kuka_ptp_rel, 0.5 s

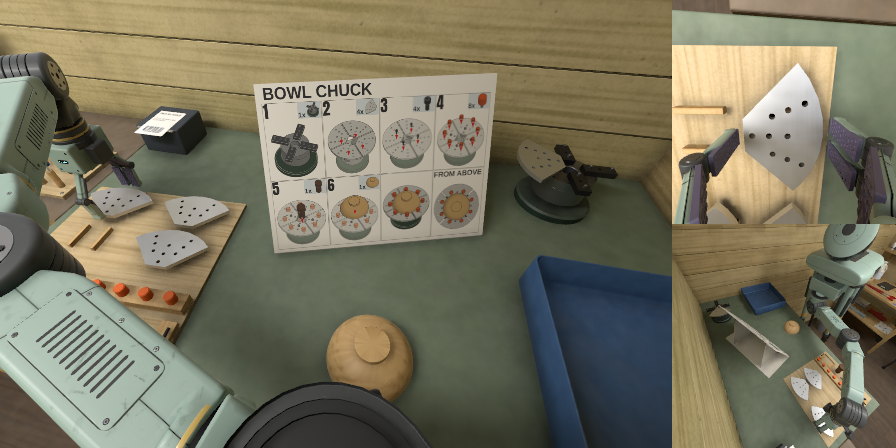R joints -63 99 87 46 85 98 -61, 750 436 888, 0 1 -100, 97 -22 0, 95. Torso joints 599. Base. Head -4 47. Camera 235 -5 1328, 68 -4 -73, -6 -100 0

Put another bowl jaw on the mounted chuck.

PTP_REL {A1 0.00, A2 -0.24, A3 0.15, A4 0.11, A5 0.10, A6 -0.21, A7 -0.03}
GRIP(73.7)
